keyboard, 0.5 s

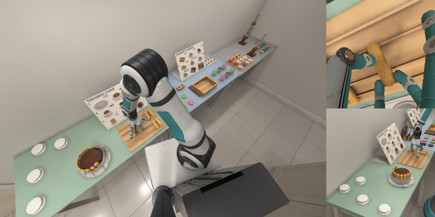R -200 806 347, 1 100 -2, -78 2 63, 40, tips 0 -26 145, 94 -31 143, 19 23 145, -18 22 146, -102 -33 139. Base. Camera 888, 0 84 54, 100 0 0

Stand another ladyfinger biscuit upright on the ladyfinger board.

> a78 r8 s22 i17 q9 j26 x16 thumb 0 2 0 middle -1 -1 0 ring 1 -1 0
